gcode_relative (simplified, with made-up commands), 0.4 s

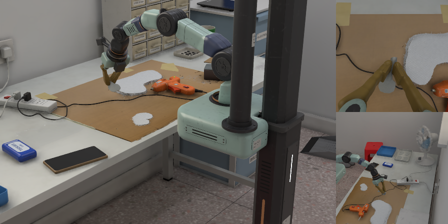R 566 -32 66, 47 -17 -86, -34 -94 0, 2. Camera -730 1245 693, 58 -72 -38, -78 -63 0

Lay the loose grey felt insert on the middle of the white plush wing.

G91 G1 X-1.0 Y-0.3 Z2.1 A0.0 B0.0 C0.0 S0.0
